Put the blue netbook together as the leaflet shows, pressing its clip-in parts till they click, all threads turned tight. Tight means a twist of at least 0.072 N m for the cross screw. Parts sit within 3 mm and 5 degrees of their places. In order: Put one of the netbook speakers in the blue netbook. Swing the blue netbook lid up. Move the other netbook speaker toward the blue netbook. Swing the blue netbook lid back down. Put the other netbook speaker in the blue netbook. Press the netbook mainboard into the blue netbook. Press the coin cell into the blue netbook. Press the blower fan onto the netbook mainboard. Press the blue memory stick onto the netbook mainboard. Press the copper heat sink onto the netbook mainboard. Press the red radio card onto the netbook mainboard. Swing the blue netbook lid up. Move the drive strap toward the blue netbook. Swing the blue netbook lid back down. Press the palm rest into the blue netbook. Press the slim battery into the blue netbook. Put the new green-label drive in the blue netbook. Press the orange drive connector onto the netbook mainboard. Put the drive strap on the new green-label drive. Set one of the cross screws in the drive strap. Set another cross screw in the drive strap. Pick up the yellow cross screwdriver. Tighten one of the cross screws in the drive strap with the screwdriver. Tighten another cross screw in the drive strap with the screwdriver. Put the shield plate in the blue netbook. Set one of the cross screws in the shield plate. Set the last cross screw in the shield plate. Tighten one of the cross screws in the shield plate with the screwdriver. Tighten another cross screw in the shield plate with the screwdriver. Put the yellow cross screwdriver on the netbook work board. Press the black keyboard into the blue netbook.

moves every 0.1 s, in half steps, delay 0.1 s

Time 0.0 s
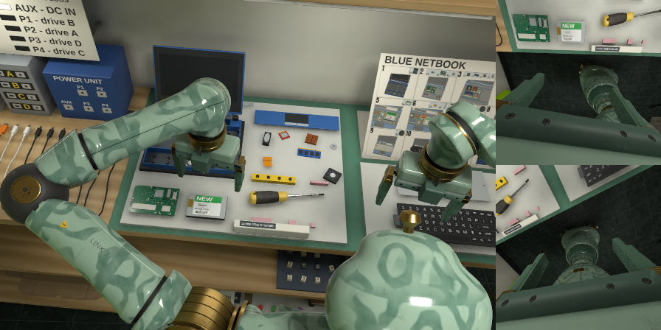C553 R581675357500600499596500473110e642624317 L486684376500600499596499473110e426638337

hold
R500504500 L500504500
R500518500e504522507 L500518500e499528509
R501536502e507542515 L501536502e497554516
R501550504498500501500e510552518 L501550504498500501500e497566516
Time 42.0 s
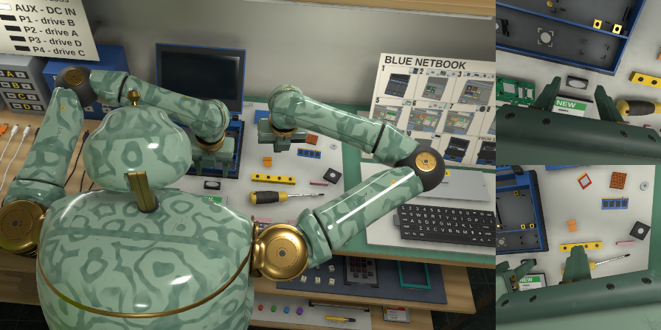C553 R529720421499599517600499508000e590670372 L483738418499600501600501493058e413668424

R540506448474494498500
R519504475485498498500
hold
hold
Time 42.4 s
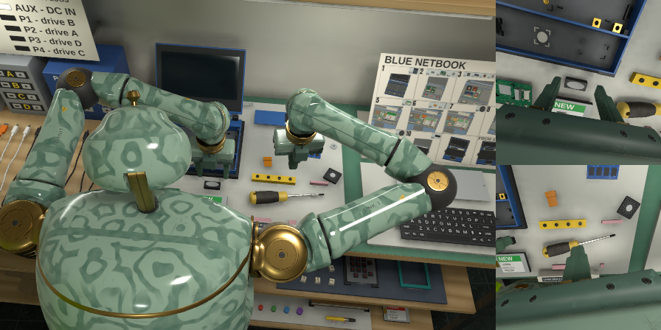C553 R534721414499600505599500510000e592672368 L483739418500600500600500493058e412669424

hold
L498508494
L496518489
L495528485
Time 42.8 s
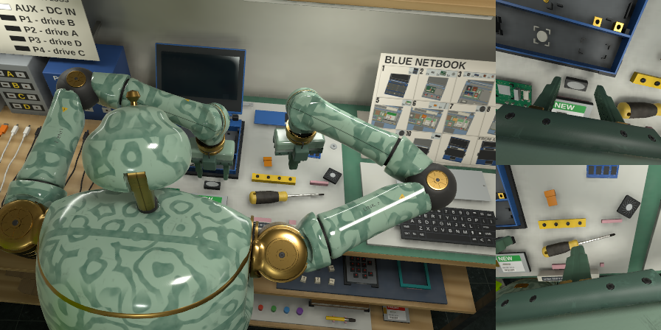C553 R534721414499600505599500510000e592672368 L483740418500600501600500493058e412669425

L495532485498502501500
L497526490
L499516496500500500500
L499506498
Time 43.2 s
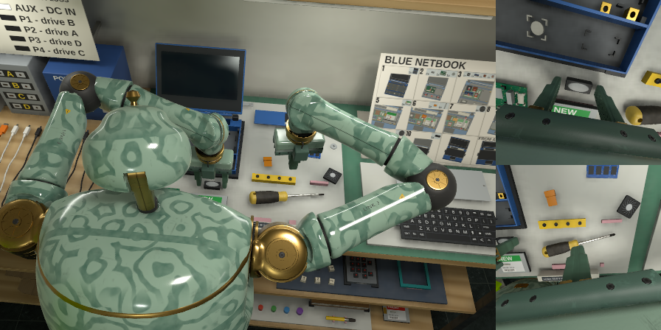C553 R534721414499600505599500510000e592672368 L482746415500600500600500492058e413672425

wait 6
L499498498
hold
hold
hold
L500500500500500500460
L500500500500500500460
L499500498500500500460
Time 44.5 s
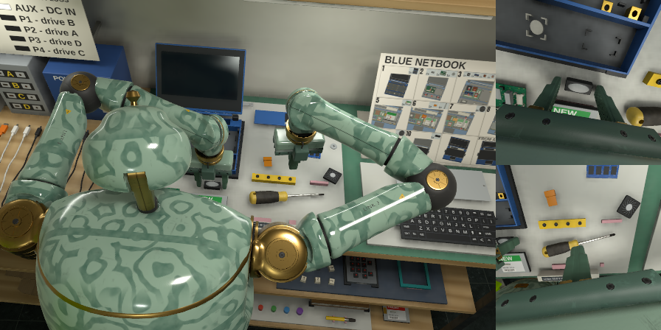C553 R534721414499600505599500510000e592672368 L482746415500600500600500492058e413673425

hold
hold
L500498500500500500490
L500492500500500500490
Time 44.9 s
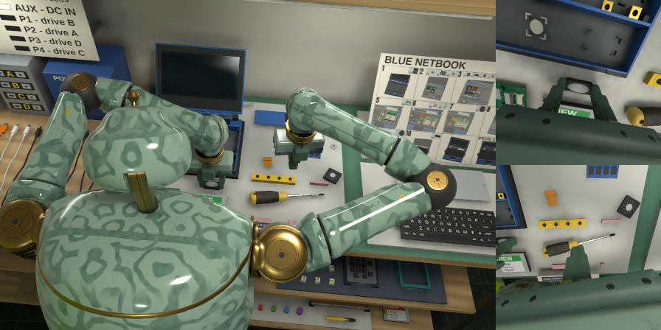C553 R534721414499600505599500510000e592672368 L482746415500600500600500492043e413673425

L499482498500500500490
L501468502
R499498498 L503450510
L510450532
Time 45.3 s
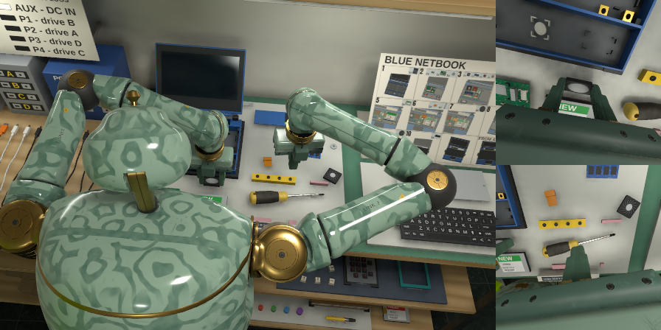C553 R534721414499600505599500510000e592672368 L483742416500600500600500492043e413670425

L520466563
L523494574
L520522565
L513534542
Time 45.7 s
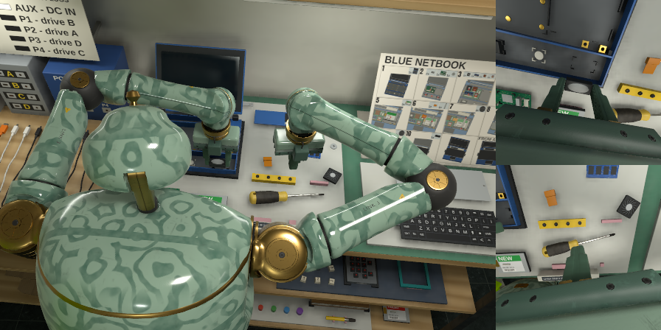C553 R534721414499600505599500510000e592672368 L487738430500600499600500492043e416671424

L505532517
L501522504
hold
hold
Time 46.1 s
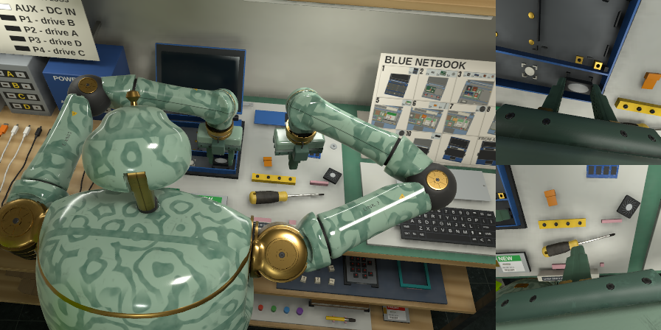C553 R534721414499600505599500510000e592672368 L488742432500600500600500492043e417674425

hold
L500500500500498500500
L500502500
L500504500500498500500
L500508500
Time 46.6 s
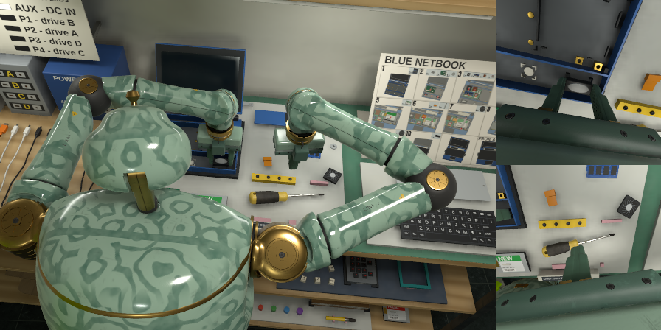C553 R534721414499600505599500510000e592672368 L488743432500600500600500493043e417675425

L499508498
L499508498
L499510498
L499514498
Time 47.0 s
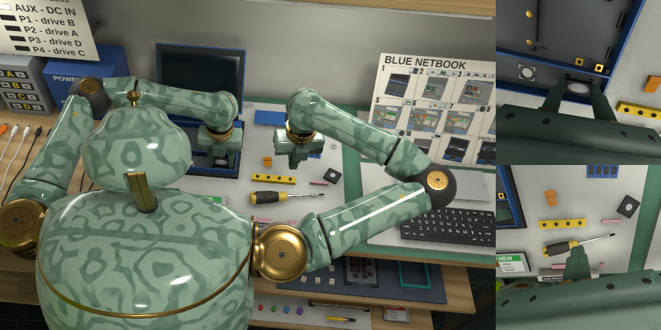C553 R534721414499600505599500510000e592672368 L488744432500600500600500494043e417676425

L499496498
hold
hold
hold
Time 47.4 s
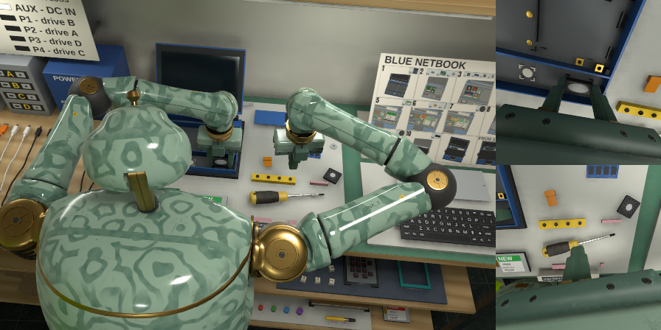C553 R534721414499600505599500510000e592672368 L488744432500600500600500494043e417675425

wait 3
L499502498
L499504498
L499506498
L499506498
L499506498
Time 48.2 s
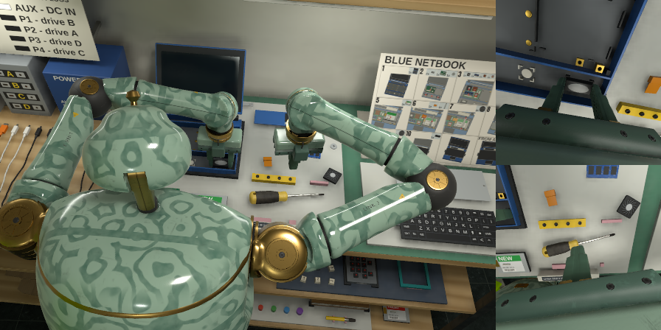C553 R534721414499600505599500510000e592672368 L488745432500600500600500494043e417676425

L499506498
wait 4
L501506497
L499504496
hold
L497506499
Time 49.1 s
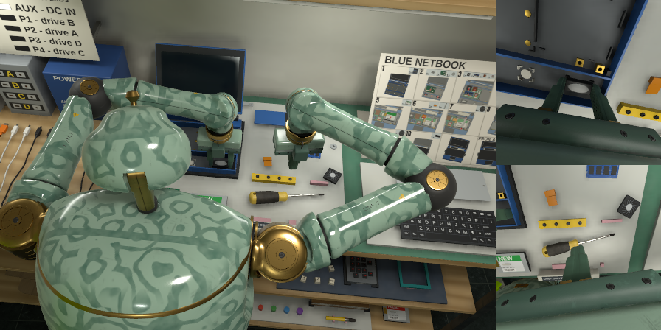C553 R534721414499600505599500510000e592672368 L488745432500600500600500494043e417676425

hold
L498504501
hold
L500506500
L501506502
L503506501
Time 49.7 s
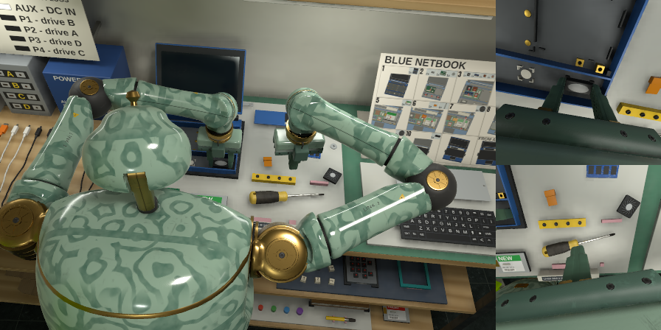C553 R534721414499600505599500510000e592672368 L488745432500600500600500494043e417676425

L502504499
hold
L503506497
hold
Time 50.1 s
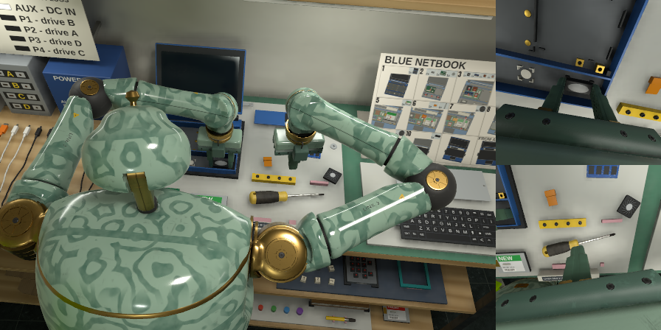C553 R534721414499600505599500510000e592672368 L488745432500600500600500494043e417676425

L501504496
L500504494
L500506494
L498506492
L496504493
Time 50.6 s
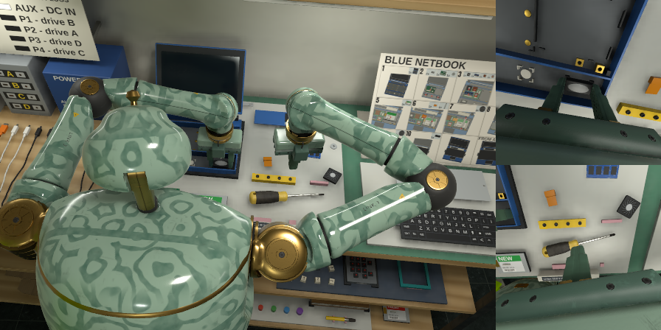C553 R534721414499600505599500510000e592672368 L488745432500600501600500494043e417676425

hold
L494506495
L492506496
hold
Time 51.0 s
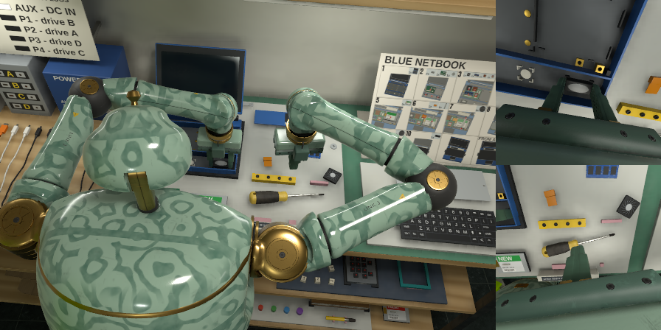C553 R534721414499600505599500510000e592672368 L488745432501600501600499494043e416676426

L491506499
hold
L494506502
hold
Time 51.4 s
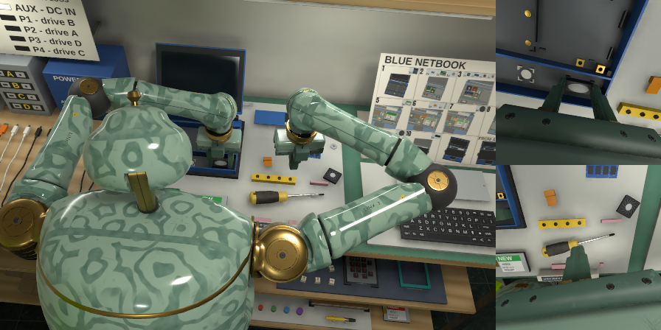C553 R534721414499600505599500510000e592672368 L488745432501600500600499493043e416676426

L495506504
L497506505
L498506507
L500506506
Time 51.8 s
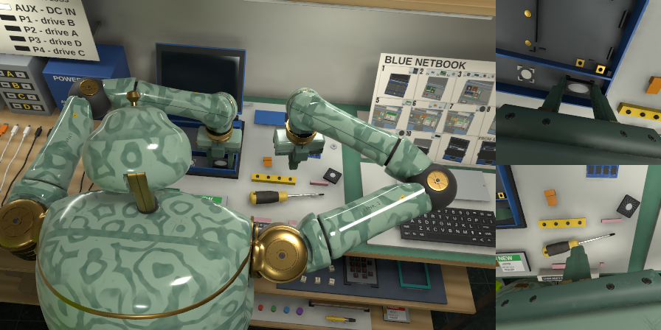C553 R534721414499600505599500510000e592672368 L488745432500600499600499493043e416677425

L502506506
L504506505
L505506503
hold
L508504500
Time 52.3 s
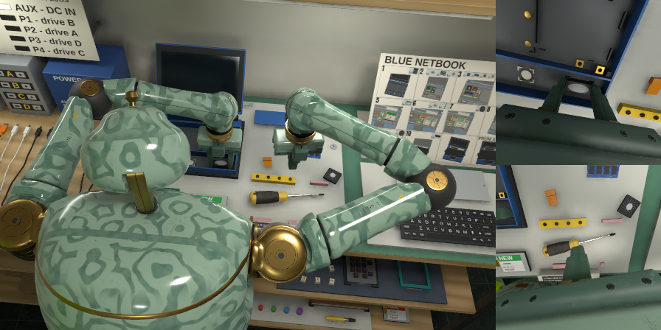C553 R534721414499600505599500510000e592672368 L488745433500600499600500493043e417677425

hold
L507506496
L506506494
L506504492
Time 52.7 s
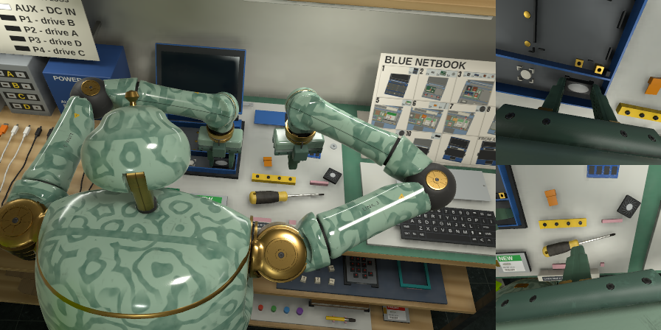C553 R534721414499600505599500510000e592672368 L488745432500600500600500494043e418676425

L503504491
L501504491
L500506494498500501500
L499504496498498501500
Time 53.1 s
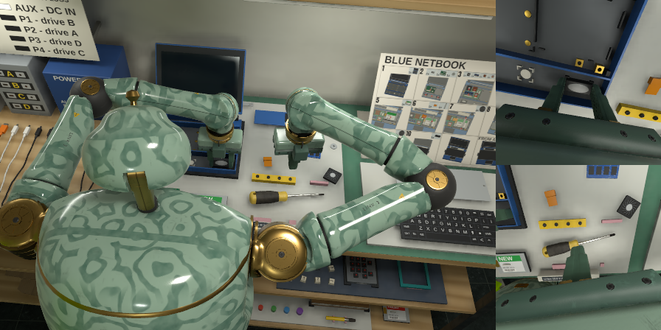C553 R534721414499600505599500510000e592672368 L488745432500600501600500494043e417676425

L497504499
L496506499498498501500
hold
L496506501501500502500
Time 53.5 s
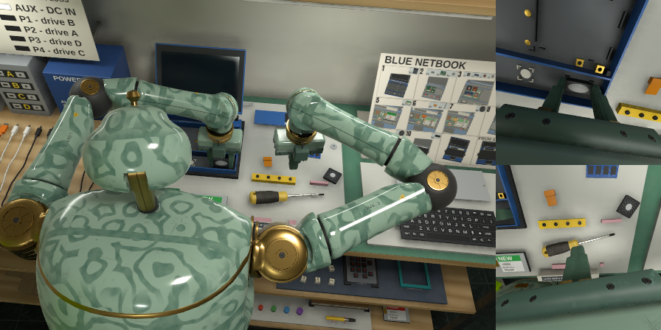C553 R534721414499600505599500510000e592672368 L488745432500600500600500495043e417676425

L496506499501502502500
L493506498
hold
L491506499
L489506499
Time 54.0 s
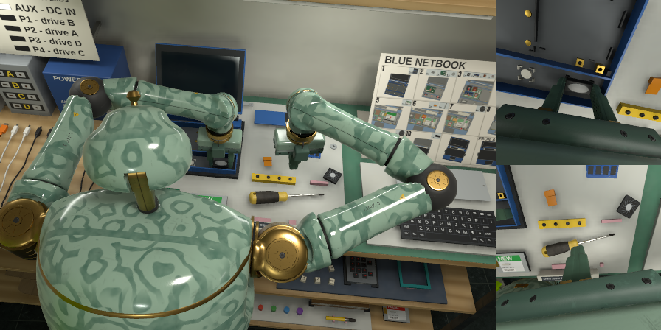C553 R534721414499600505599500510000e592672368 L488745432500600500600500494043e416676425

hold
L497498499500500500500
hold
hold
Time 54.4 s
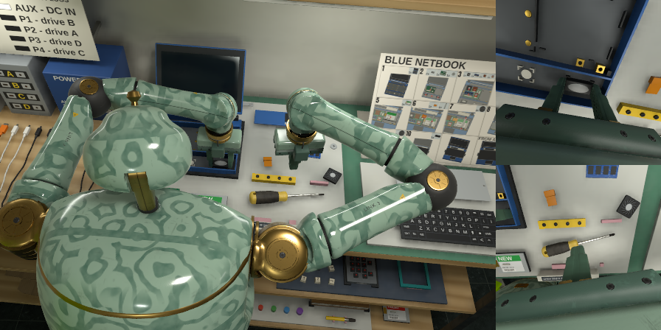C553 R534721414499600505599500510000e592672368 L488745432501600500600499494043e416676426

hold
L498500501
L498500501500500500510
L498500501500500500509
hold
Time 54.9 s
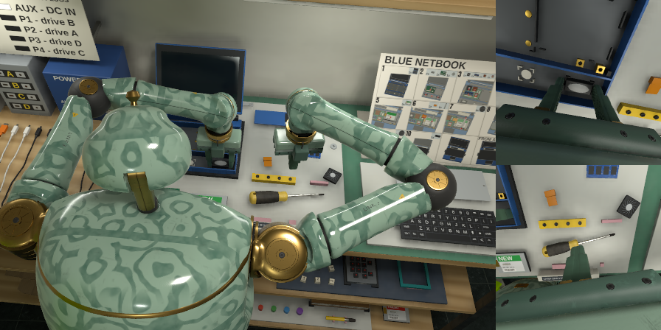C553 R534721414499600505599500510000e592672368 L487745432501600500600499494052e416676426

L499496498
L499490498
L499478498
L499464498
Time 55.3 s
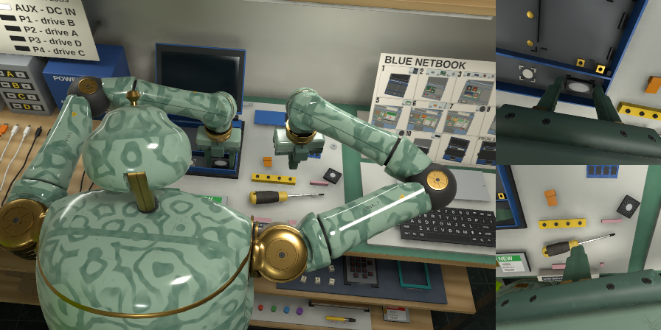C553 R534721414499600505599500510000e592672368 L487744432501600500600499494052e416676425

L491454492
L478454482
L453466464
L427480447
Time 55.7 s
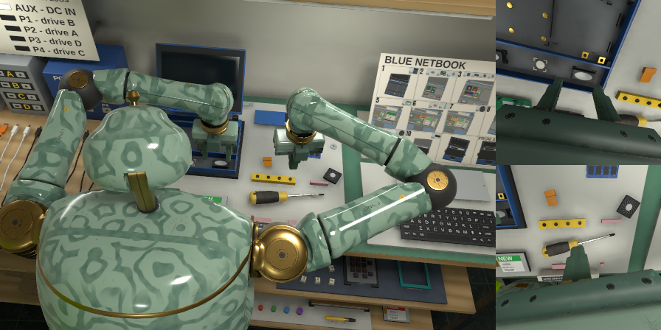C553 R534721414499600505599500510000e592672368 L482735428501600501600499494052e410668424

L411492436
L403498430499502503500
L408504432
L420508439
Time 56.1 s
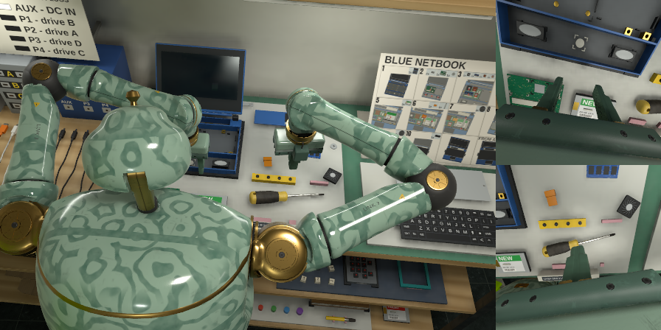C553 R534721414499600505599500510000e592672368 L463734415501600501600500493052e393662423

L442514455
L467516475
L486514490
L497506497
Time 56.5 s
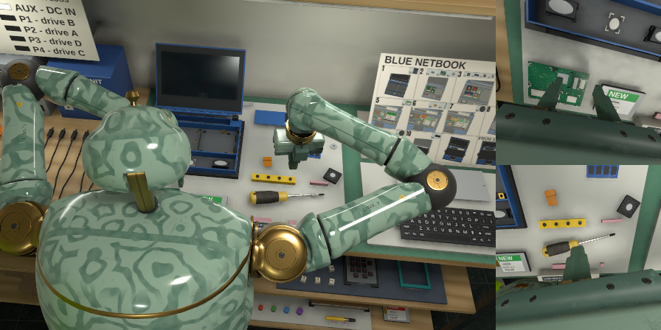C553 R534721414499600505599500510000e592672368 L455737409500600500600500493052e386662422

hold
hold
L499500498500500500470
L499502498
L499506496
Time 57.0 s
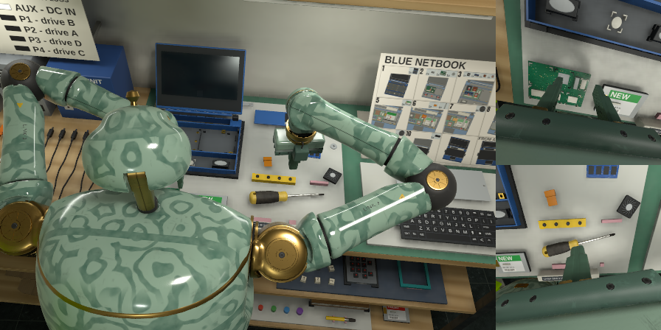C553 R534721414499600505599500510000e592672368 L455737409500600500600500493028e387663422

L498514492
L496522489
L496524489e499522509
L499524490499500498500
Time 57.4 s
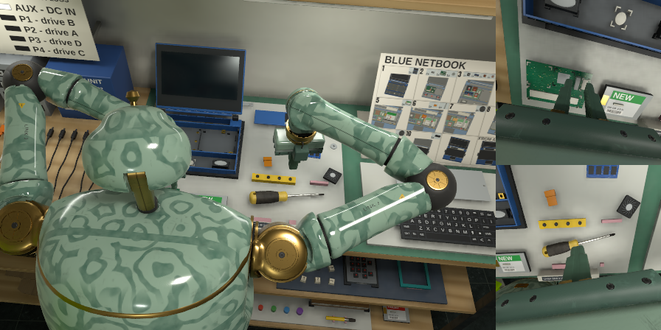C553 R534721414499600505599500510000e592672368 L455740408500600500600500493022e387664423

L499518496
L499512498
hold
hold
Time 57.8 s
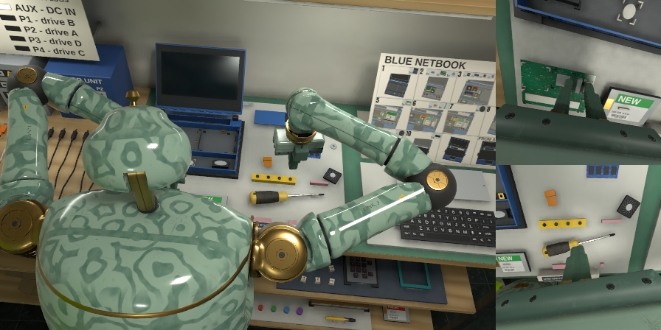C553 R534721414499600505599500510000e592672368 L454744406500600500600500493022e387668424

hold
L500500500500500500478
hold
hold
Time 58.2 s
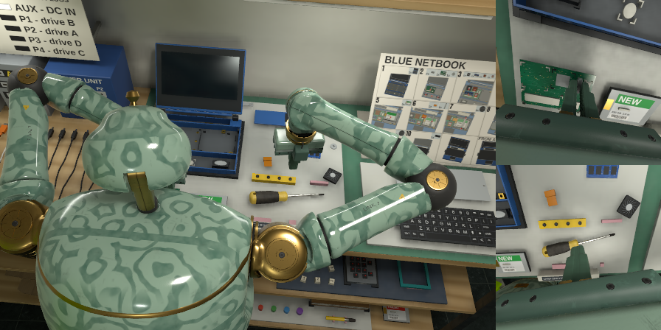C553 R534721414499600505599500510000e592672368 L454744406500600500600500493007e387668424

hold
L499494498
L499486498
L501472504
L502458512
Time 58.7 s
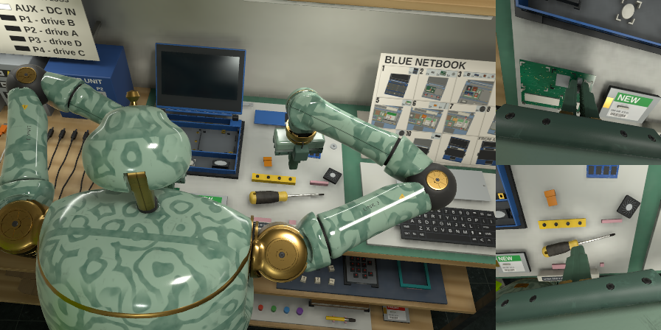C553 R534721414499600505599500510000e592672368 L454743406500600500600500493007e387667424

L506458534
L511470563
L516486591
L519496607501500502500
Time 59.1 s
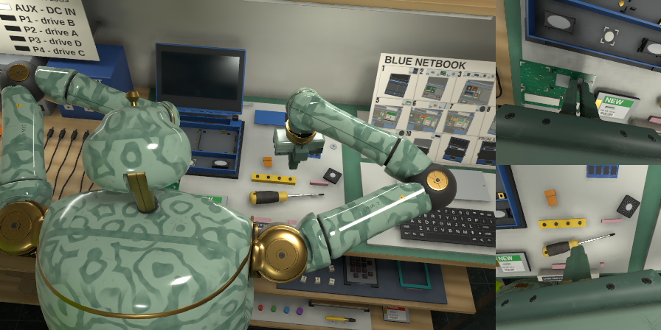C553 R534721414499600505599500510000e592672368 L457735419501600499600499493007e386665423

L521500615
L522500617e534530515
L521500615e538536515
L520502611503500501500
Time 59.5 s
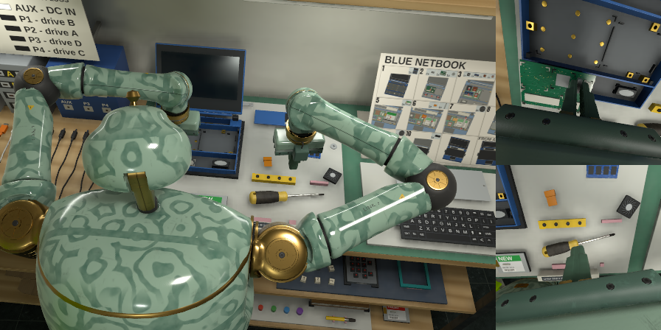C553 R534721414499600505599500510000e592672368 L462735443500600499600500493007e392671426

L517512595
L513526567
L508532539
L503528516
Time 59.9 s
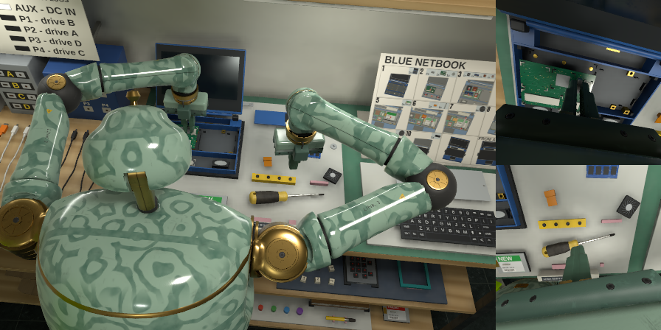C553 R534721414499600505599500510000e592672368 L465739458500600499600500493007e399676427

L501518502
hold
hold
hold
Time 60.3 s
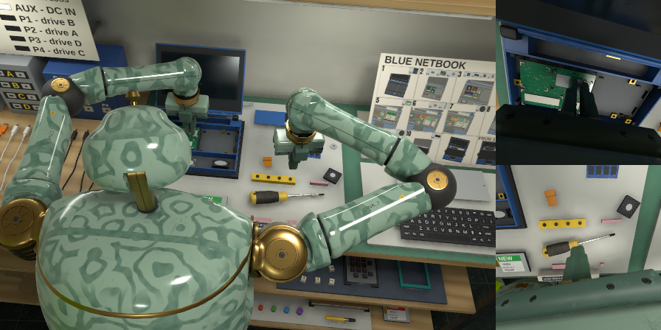C553 R534721414499600505599500510000e592672368 L465742459500600500600500493007e400679428

L502500499
L502502499
L504504499
L502508499
L499510498
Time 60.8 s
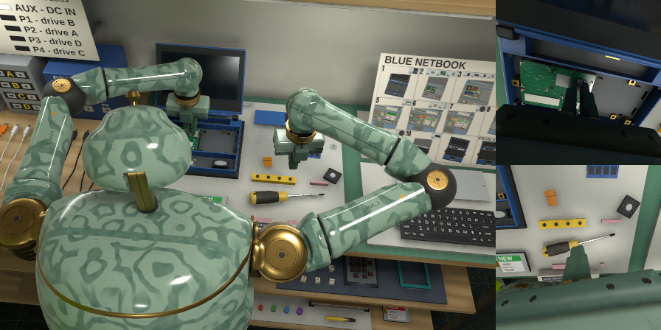C553 R534721414499600505599500510000e592672368 L465743459500600500600500493007e401680428

L499510498
L499512498
L500512500
L500498500
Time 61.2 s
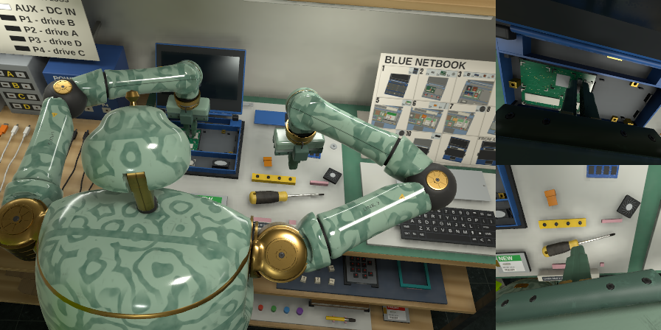C553 R534721414499600505599500510000e592672368 L465744459500600500600500493007e401680428

hold
hold
hold
hold
hold
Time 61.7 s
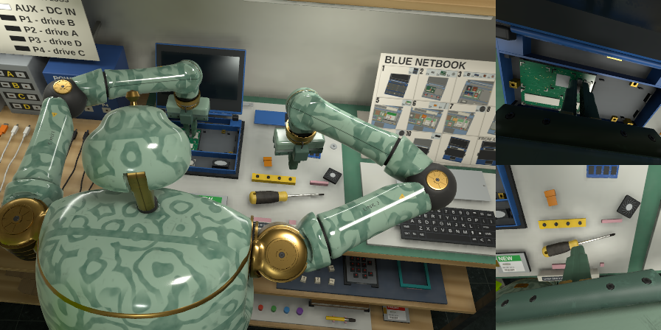C553 R534721414499600505599500510000e592672368 L465744459500600500600500493007e401680428

L502500499500500500510
L502500499500498500507
hold
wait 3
L499496498
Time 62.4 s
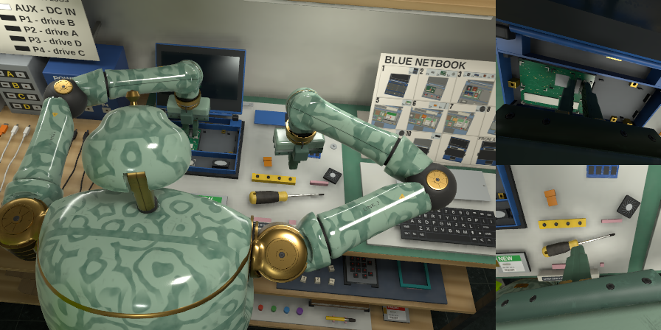C553 R534721414499600505599500510000e592672368 L466744459500600500600500493014e401680428

L497488499
L495484497
L488490489
L476496478
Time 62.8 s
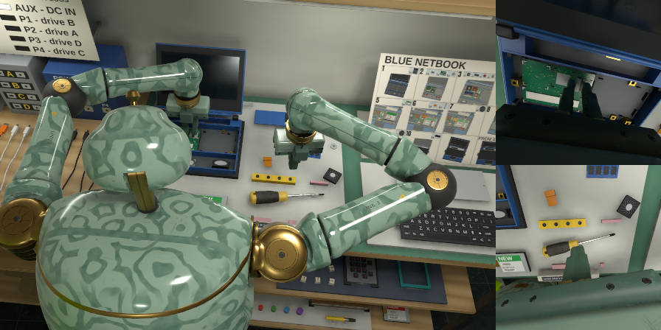C553 R534721414499600505599500510000e592672368 L465743459500600500600500493014e400679428

L460498464
L456498459
L465500467
L476500478500500500500
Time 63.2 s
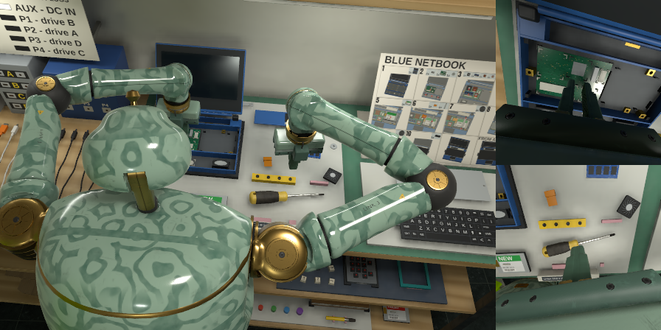C553 R534721414499600505599500510000e592672368 L457742452500600500600500493014e389677426

L488500489
hold
hold
L500498500500500500486
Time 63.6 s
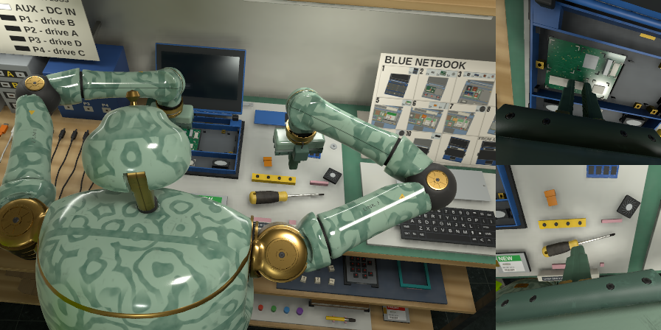C553 R534721414499600505599500510000e592672368 L455742450500600500600500494014e387677426

hold
hold
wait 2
L500502500
L500506500
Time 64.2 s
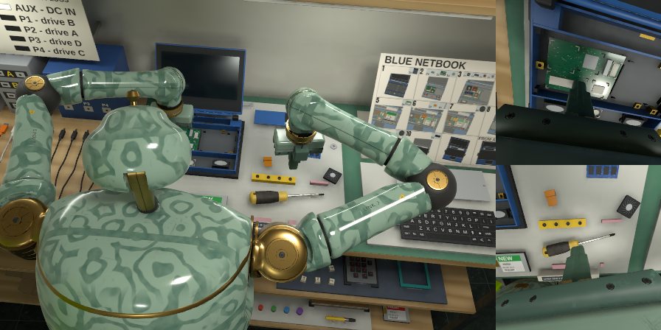C553 R534721414499600505599500510000e592672368 L455742450500600500600500494000e387677426

L499508498498502501500
L499510498
L500510500
L500510500
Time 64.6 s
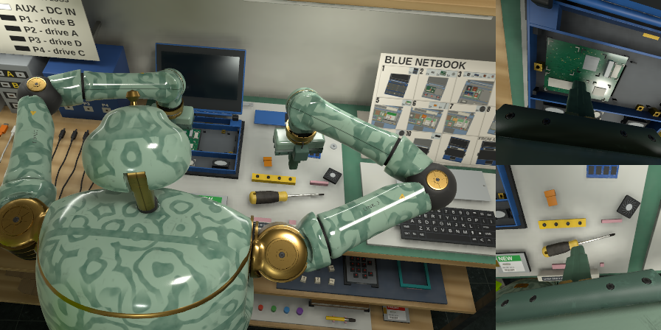C553 R534721414499600505599500510000e592672368 L455744450500600499600500493000e388678426

L499510498
L499514498
L499518498
L499520498
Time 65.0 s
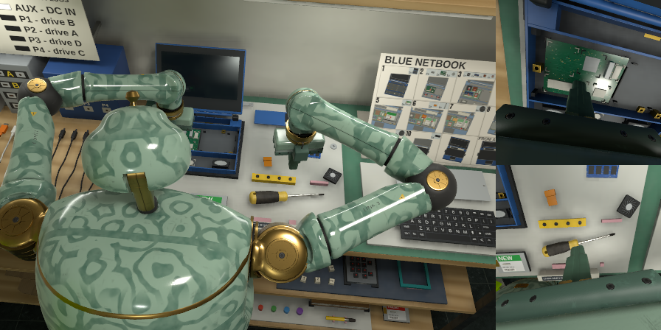C553 R534721414499600505599500510000e592672368 L455745451500600500600500493000e388679426

L499524498
L500500500
hold
hold
hold
